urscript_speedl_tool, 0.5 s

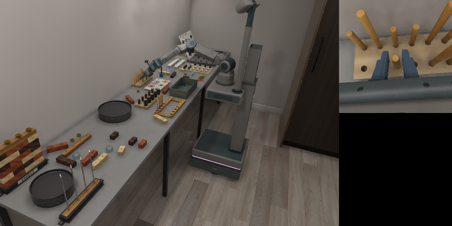R -229 910 2264, -65 71 28, 40 0 92, 22. Base. Camera 980, 2 50 87, 100 -3 0

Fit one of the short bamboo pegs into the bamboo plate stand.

speedl(in_tool([0.011, 0.001, -0.012, 0.00, 0.00, 0.00]), a=5)
rq_move(255)
set_base([0.000, 0.000, 0.000])
